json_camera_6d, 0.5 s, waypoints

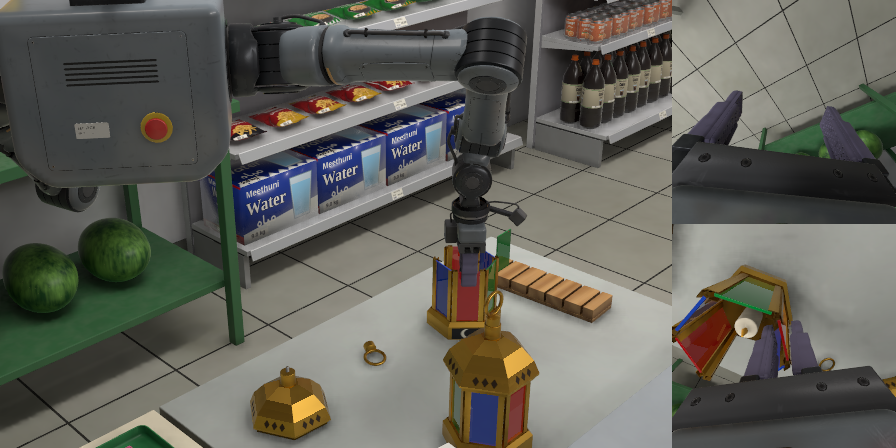R 250 99 1780, 3 90 43, -1 43 -90, 20. L -359 -110 2105, 3 90 43, -100 5 -5, 94. Base. Camera 998, -3 -90 -43
{"right": {"position": [0.250, 0.099, 1.780], "rotation": [1.000, -0.018, -0.023, -0.013, 0.431, -0.902], "gripper": 0.020}, "left": {"position": [-0.359, -0.110, 2.105], "rotation": [0.073, 0.428, -0.901, -0.997, 0.054, -0.054], "gripper": 0.094}, "base": [0.000, 0.000, 0.000]}

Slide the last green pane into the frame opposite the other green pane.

{"right": {"position": [0.257, 0.048, 1.774], "rotation": [0.992, -0.077, 0.098, 0.121, 0.426, -0.897], "gripper": 0.020}, "left": {"position": [-0.359, -0.110, 2.105], "rotation": [0.073, 0.428, -0.901, -0.997, 0.054, -0.054], "gripper": 0.094}, "base": [0.000, 0.000, 0.000]}
